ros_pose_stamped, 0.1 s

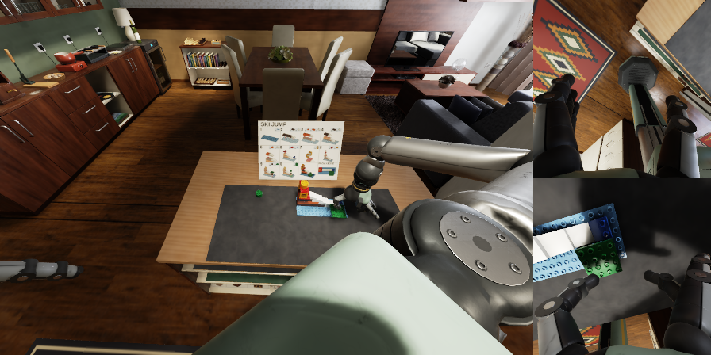R 270 -550 83, -5 -5 -100, -72 -69 7, 63, tips 0 -42 137, 23 98 133, 0 38 140, -23 99 133. L 352 250 417, 0 -1 -100, 0 -100 1, 126, tips 0 76 145, 23 -74 147, 0 -74 147, -23 -74 147. Base. Head -33 48. Camera 121 -44 723, 56 -36 -74, -54 -84 0
right_pose: {position: {x: 0.2697, y: -0.5504, z: 0.0833}, orientation: {x: 0.920, y: -0.389, z: -0.012, w: 0.034}}
right_gripper: {position: 0.0627}
right_thumb: {thumb_x: 0.0000, thumb_y: -0.0421, thumb_z: 0.1374}
right_index: {index_x: 0.0230, index_y: 0.0978, index_z: 0.1334}
right_middle: {middle_x: 0.0000, middle_y: 0.0383, middle_z: 0.1402}
right_ring: {ring_x: -0.0230, ring_y: 0.0989, ring_z: 0.1326}
left_pose: {position: {x: 0.3517, y: 0.2497, z: 0.4172}, orientation: {x: 1.000, y: 0.000, z: -0.002, w: 0.003}}
left_gripper: {position: 0.1261}
left_thumb: {thumb_x: 0.0000, thumb_y: 0.0757, thumb_z: 0.1449}
left_index: {index_x: 0.0230, index_y: -0.0741, index_z: 0.1465}
left_middle: {middle_x: 0.0000, middle_y: -0.0741, middle_z: 0.1465}
left_ring: {ring_x: -0.0230, ring_y: -0.0741, ring_z: 0.1465}
base: {forward: 0.0000, left: 0.0000, turn_left: 0.000}
head: {pan: -0.570, tilt: 0.834}

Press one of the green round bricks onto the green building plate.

right_pose: {position: {x: 0.2124, y: -0.5726, z: 0.0873}, orientation: {x: 0.848, y: -0.529, z: -0.013, w: 0.032}}
right_gripper: {position: 0.0549}
right_thumb: {thumb_x: 0.0000, thumb_y: -0.0381, thumb_z: 0.1354}
right_index: {index_x: 0.0230, index_y: 0.1030, index_z: 0.1287}
right_middle: {middle_x: 0.0000, middle_y: 0.0343, middle_z: 0.1332}
right_ring: {ring_x: -0.0230, ring_y: 0.1028, ring_z: 0.1295}
left_pose: {position: {x: 0.3502, y: 0.2490, z: 0.4180}, orientation: {x: 1.000, y: 0.000, z: -0.001, w: 0.003}}
head: {pan: -0.569, tilt: 0.834}
